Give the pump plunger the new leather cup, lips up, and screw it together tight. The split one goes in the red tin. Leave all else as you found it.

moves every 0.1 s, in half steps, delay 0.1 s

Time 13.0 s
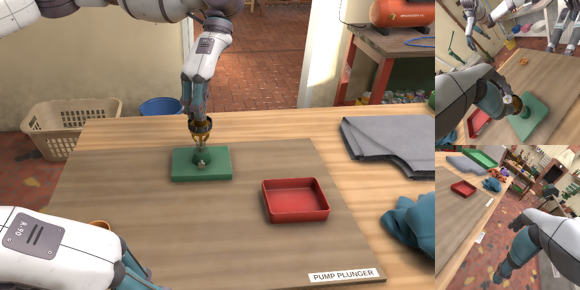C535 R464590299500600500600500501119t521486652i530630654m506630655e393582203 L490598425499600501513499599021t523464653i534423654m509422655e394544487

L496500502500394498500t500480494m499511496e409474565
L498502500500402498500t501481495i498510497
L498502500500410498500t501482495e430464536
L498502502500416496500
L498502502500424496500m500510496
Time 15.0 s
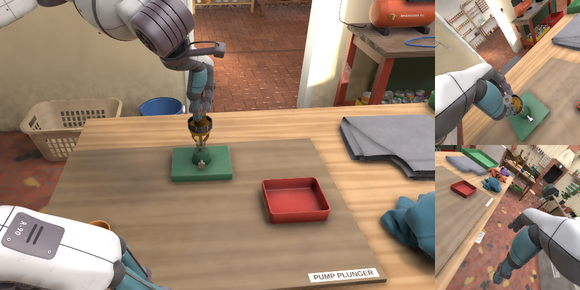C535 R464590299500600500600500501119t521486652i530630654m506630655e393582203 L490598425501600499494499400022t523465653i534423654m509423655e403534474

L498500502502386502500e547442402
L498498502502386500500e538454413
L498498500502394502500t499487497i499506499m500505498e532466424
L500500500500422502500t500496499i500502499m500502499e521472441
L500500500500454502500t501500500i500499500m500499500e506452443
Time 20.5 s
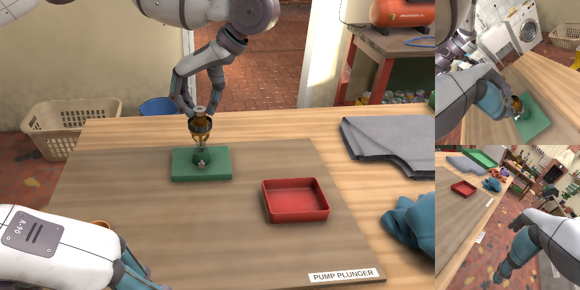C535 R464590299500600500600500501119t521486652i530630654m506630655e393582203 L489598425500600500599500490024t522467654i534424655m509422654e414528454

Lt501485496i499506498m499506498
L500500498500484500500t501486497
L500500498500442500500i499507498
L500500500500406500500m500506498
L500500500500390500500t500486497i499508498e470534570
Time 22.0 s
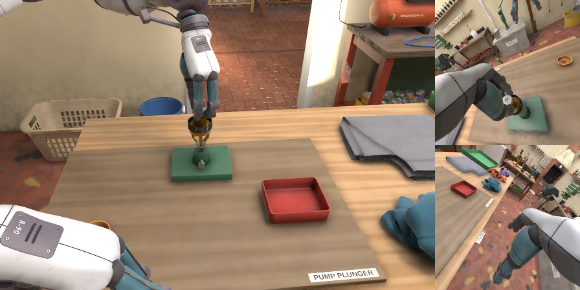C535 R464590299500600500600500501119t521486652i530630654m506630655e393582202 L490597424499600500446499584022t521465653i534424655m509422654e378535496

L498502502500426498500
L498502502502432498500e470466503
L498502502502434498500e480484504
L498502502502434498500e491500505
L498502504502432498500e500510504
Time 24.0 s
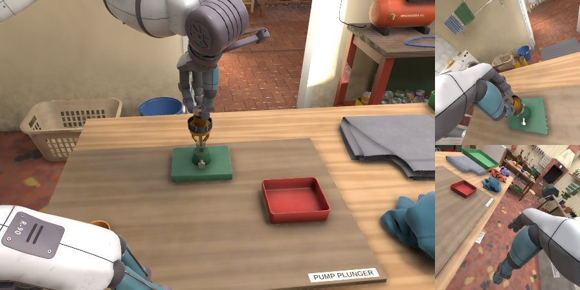C535 R464590299500600500600500501119t521486652i530630654m506630655e393582203 L490597425500600500565500424022t522466653i534424654m509422654e411525457

L500500502500452500500t501500500i500499500m500499500e508454447
L500500502500478500500t501501500e500460462
Li500498500
Lt501500500m500499500
Lt500502500i500497500m500497500
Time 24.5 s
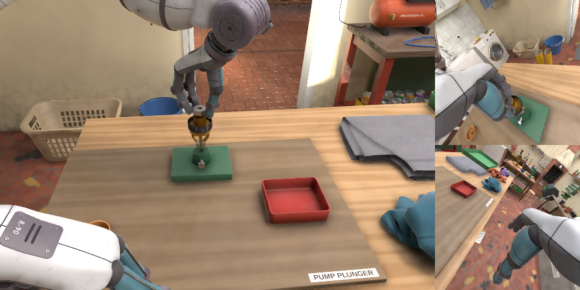C535 R464590299500600500600500501119t521486652i530630654m506630655e393582203 L490597425500600500581500441027t522468653i534422654m509420654e412519449

L500500502t500505500i500493500m500493500
Li499492500
Lt500502500
L500500500500508500500t500499500
L500500500500544500500t500498500
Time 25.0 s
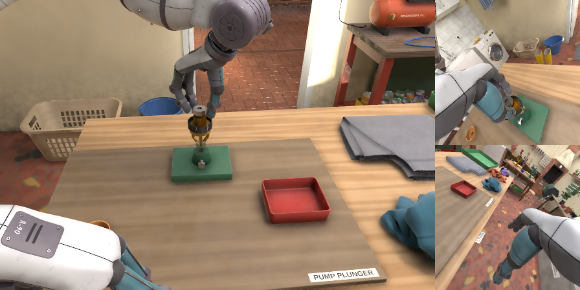C535 R464590299500600500600500501119t521486652i530630654m506630655e393582203 L490597425500600500580500440038t522472653i533414654m509414654e412519450

L498500500500586500500
L498498498500610500500e460488557
L498500498500616500500e455516586
L500502500498618500500e452542606
L500502502498618500500e445556615
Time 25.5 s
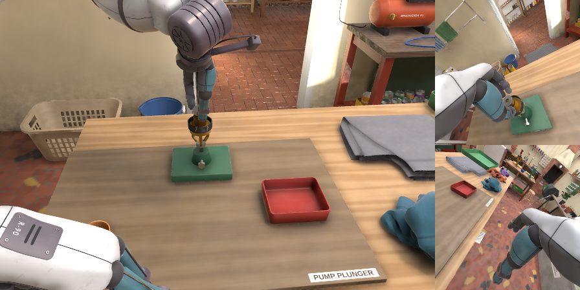C535 R464590299500600500600500501119t521486652i530630654m506630655e393582203 L490597425499600500505500400037t522471653i533414654m509413654e403520465

L500502500498616498500e439574620
L498500498498616498500e435596620
L498500500498616498500
L500500502498616498500
L500500500498610498500
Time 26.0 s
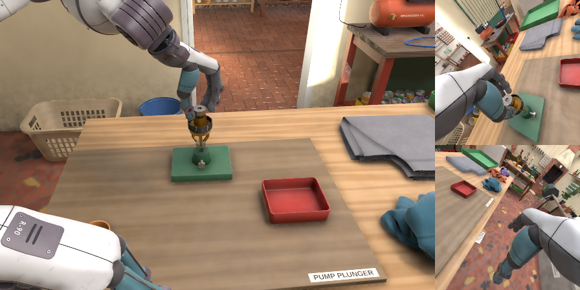C535 R464590299500600500600500501119t521486652i530630654m506630655e393582203 L490597425499600501418500443037t522471653i533414654m509413654e387538491

L498500500496606498500
L498500500496598498500e439540551
L500500502496590500500
L502498500496584500500
L502500500496582500500e484526516
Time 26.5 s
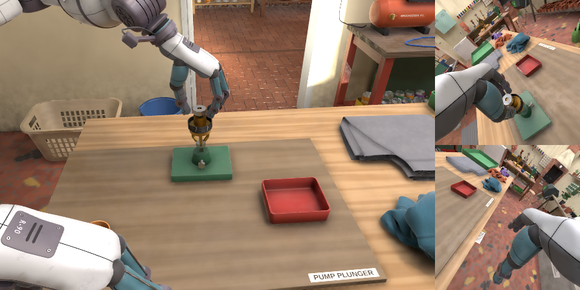C535 R464590299500600500600500501119t521486652i530630654m506630655e393582203 L489597425499600502402499522037t522471653i533414654m509413654e375547502

L500500500496582500500
L500498500496580500500
L502500500496580500500
L502502500498582500500e536522482
L502502500498586502500
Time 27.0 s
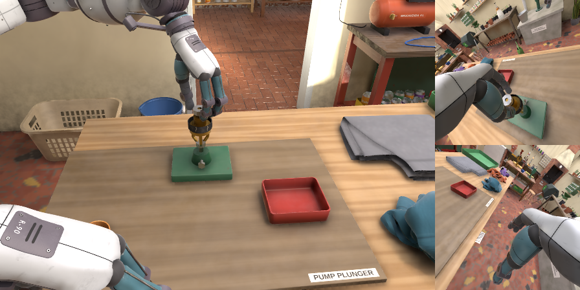C535 R464590299500600500600500501119t521486652i530630654m506630655e393582203 L489597425501600501439499579037t522471653i533414654m509413654e378553502

L502500500498592502500e566514458
L502498498498598502500
L502498498500606502500e587506432
L502500498500612502500
L504500498500616504500e596488405
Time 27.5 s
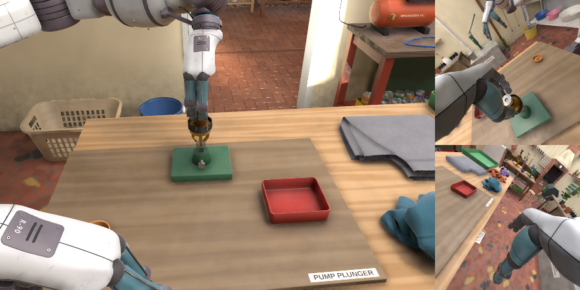C535 R464590299500600500600500501119t521486652i530630654m506630655e393582203 L490597425502600500521500598037t522471653i533414654m509413654e397556488

L502502498500614504500
L502496498502596504500e569484416
L500500498502576502500
L500500500504562502500e535470450
L500500500502558502500e522430447
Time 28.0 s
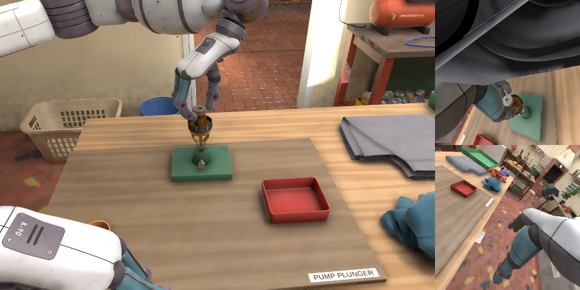C535 R464590299500600500600500501119t521486652i530630654m506630655e393582203 L490598425501600499584500555037t522471653i533414654m509413654e412554471

L500498498502560502500e513396440
L500496498502562502500e510392432
L500496498502564500500e508402433
L500498502502560500500t499497500i500502500m500503500e506426443
L500500502502548500500t499494500i500505500m500506500e502452462
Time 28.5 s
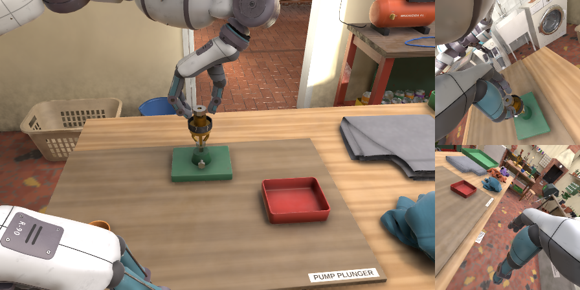C535 R464590299500600500600500501119t521486652i530630654m506630655e393581203 L490597424500600499600500505036t522470653i533414654m509414654e414530456

L500502502502532500500t500491500i500508500m500509500e501472476
L500500500t500489500i500510500m500510500
Lt500501500i500504500m500502500
Lt500497499i500500499m500503499
Lt501490497i500502499m499505497
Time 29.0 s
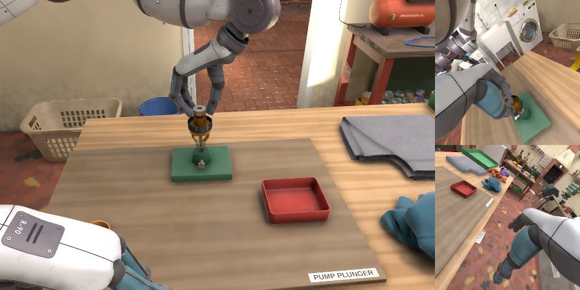C535 R464590299500600500600500501119t521486652i530630654m506630655e393582203 L490597425500600500600500491026t521467654i534422654m509420655e414527453

L500502500500498500500t501482496i499505499m499508497
L500500498500466500500t501480495i499507499m499509497e500522518
L500500498500422500500i499506498m500509497
L498500500500394500500
L498500500498388500500e463536581
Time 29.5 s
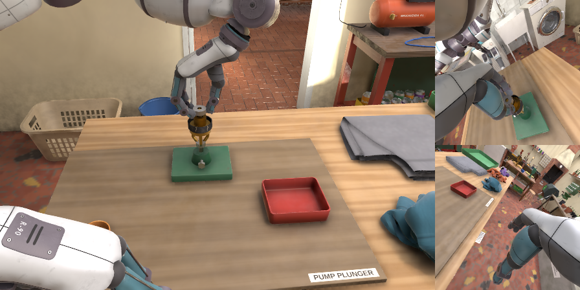C535 R464590299500600500600500501119t521486652i530630654m506630655e393582203 L490597425500600501594499533023t522465654i534423654m509421655e412531459

L498500498498386498500e449552604
L500502500498384498500e435562616
L500500500498384498500
L500500500496384498500
L500500500498384498500e402492590
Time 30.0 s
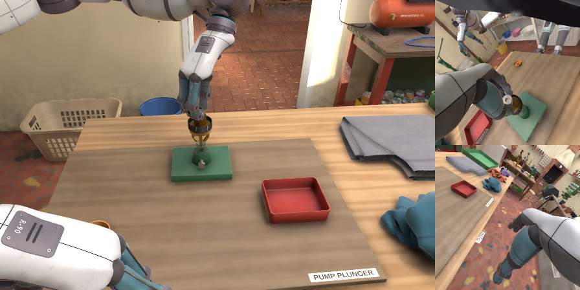C535 R464590299500600500600500501119t521486652i530630654m506630655e393582203 L490597425499600502524498597023t522465654i534422654m509421655e397541484

L500502500498386498500
L500502500498394496500e408472561
L500502500498406496500
L500502500498414496500e436456525
L500502502500422496500
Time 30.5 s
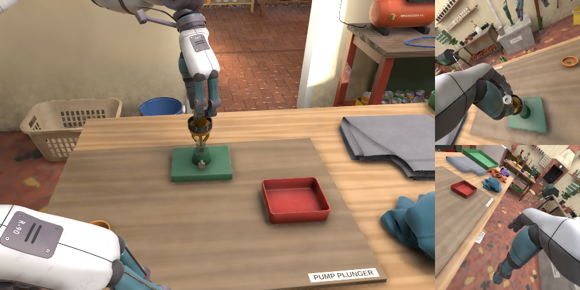C535 R464590299500600500600500501119t521486652i530630654m506630655e393582203 L490597425499600501441499580023t522465654i534422654m509421655e377533497

L500502502500428498500e460458507
L500502502500432498500e474478505
L500504502500434498500e485494506
L500504502502434498500e496506504
L500502502502432500500e506514503
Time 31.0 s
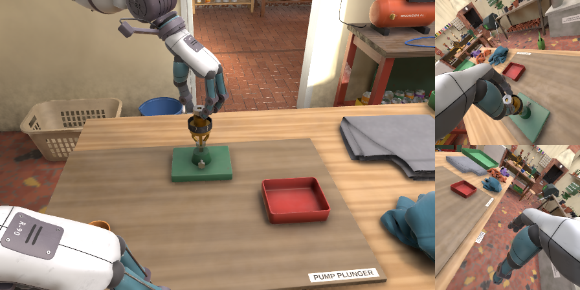C535 R464590299500600500600500501119t521486652i530630654m506630655e393582203 L490597424500600500406500533023t522464653i534422654m509420655e371528498

L500502502502430500500e518522500
L500504502502422500500e535532492
L500504504502412500500e551540484
L502502504502400500500e569546472
L502502504502390500500t499483495m499510496e587544454
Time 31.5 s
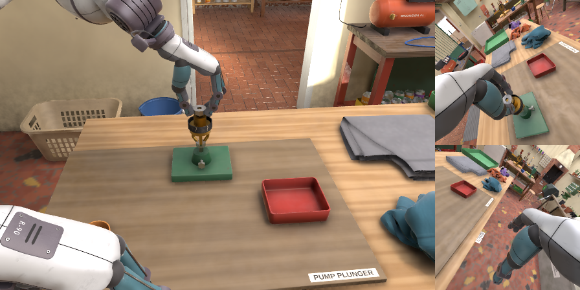C535 R464590299500600500600500501119t521486652i530630654m506630655e393582203 L490597424500600499407500463023t523464654i534422654m509421655e381536495

L502502504502386500500
L500502504502384502500e587486420
L500500502502384502500e584470408
L498500502504382504500e578468405
L498502502504382504500e565456402
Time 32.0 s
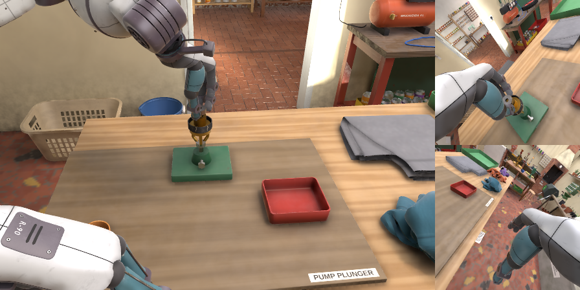C535 R464590299500600500600500501119t521486652i530630654m506630655e393582203 L490597424501600499481499402023t522465654i534423654m509422655e401535477

L498500504502384504500e555452403
L498498504502384502500e548454406
L498500502502384502500e538460413
L498498502500402502500t500491498i499502500m500504499e528464428
L498500500500434502500t501500500i500499500m500501500e515460440
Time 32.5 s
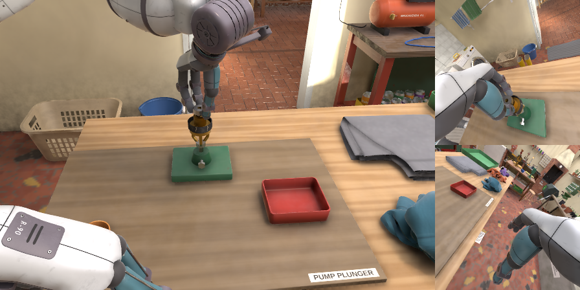C535 R464590299500600500600500501119t521486652i530630654m506630655e393582203 L490597425501600500570500429023t521466654i534423654m509421655e411524456

L498500502500466502500t501500500m500499500e504456451
L498500500500486502500t501500500i500499500
Lt501500500i500499500m500499500
Li500498500m500499500
Lt499504500i500494500m500495500
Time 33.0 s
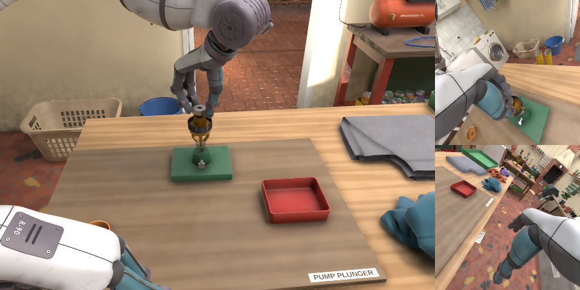C535 R464590299500600500600500501119t521486652i530630654m506630655e393582203 L490597425500600501581501441027t522469654i534422654m509420655e412519450

Lt499504499i500493500m500494499
L500498500t499503499i500495501m500495500
Lt500500499i500497501
L500500500500508500500t500499500m500499500
L500502500498544500500e485480508
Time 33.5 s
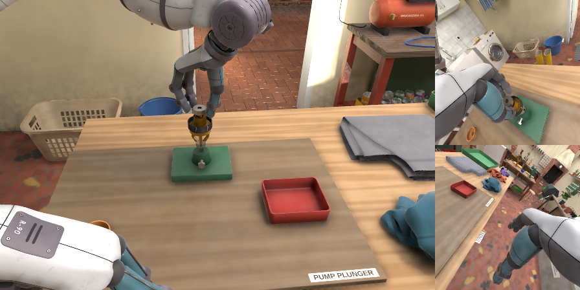C535 R464590299500600500600500501119t521486652i530630654m506630655e393582203 L490597425500600501580501439037t522471653i534414655m509414655e412519450

L500502498498586500500t500499500
L498498498500610500500e460488557
L498498498500616498500e456520590
L500500500498616498500e452548610
L502502502498618500500e445560617
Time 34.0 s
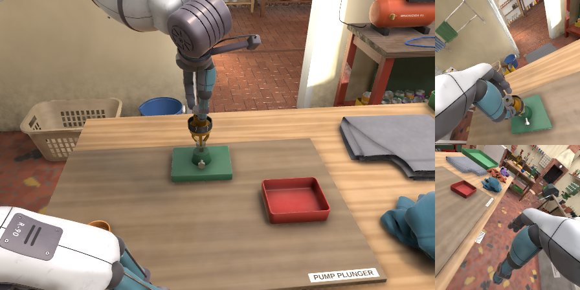C535 R464590299500600500600500501119t521486652i530630654m506630655e393582203 L490597424499600500505500400036t522471653i534414655m509414654e403520465

L500502500500618500500e439566616
L500500498498616498500e433580616
L498498498498616498500e426590613
L498500502498616498500
L498500502496610498500
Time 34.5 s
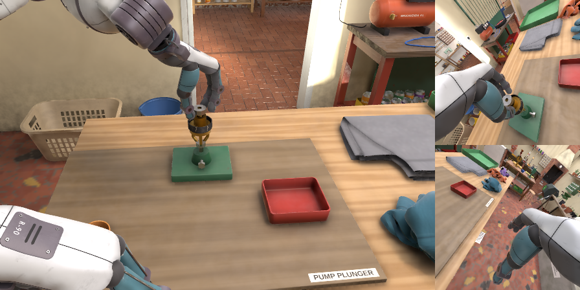C535 R464590299500600500600500501119t521486652i530630654m506630655e393582202 L490597424499600502418500443036t522471653i534414655m509414654e387538491

L500500502496604498500e429544565
L500498500496598498500
L500500500496590498500
L500500500496586500500e471532525
L502500502496582500500
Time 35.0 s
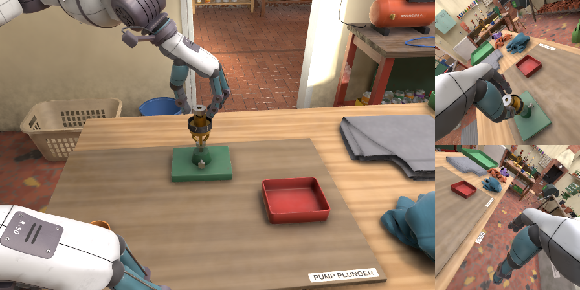C535 R464590299500600500600500501119t521486652i530630654m506630655e393582203 L489597424499600502402499522036t522471653i534414655m509414654e375547502

L502498500496582500500
L502498500496580500500e510522499
L502500500498582500500
L502498500498582500500
L500500500498586502500e549522472
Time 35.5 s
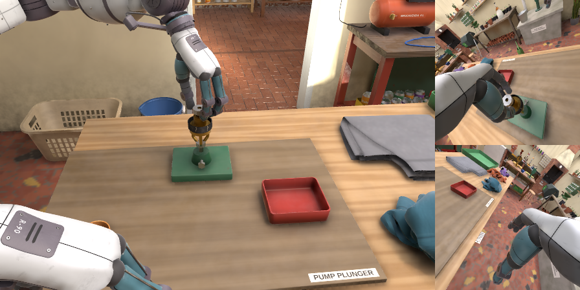C535 R464590299500600500600500501119t521486652i530630654m506630655e393582203 L490597425501600501440499580036t522471653i534414655m509414654e379553501

L502500502498592502500
L502500500498598502500e578512447
L502500498498606502500
L502498498500612502500e597500416
L502498498500616502500e596490407
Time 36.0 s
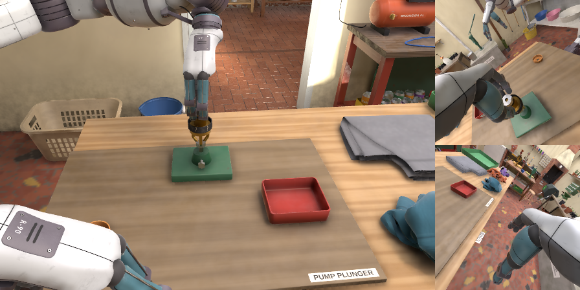C535 R464590299500600500600500501119t521486652i530630654m506630655e393582203 L490597425501600500522500598036t522471653i534414655m509414654e397557488

L502498498502614504500e589482401
L502498498502596504500
L502498498502574504500e551490434
Re500502500 L500498500502560502500e532466448
L500500498502558502500e518426448
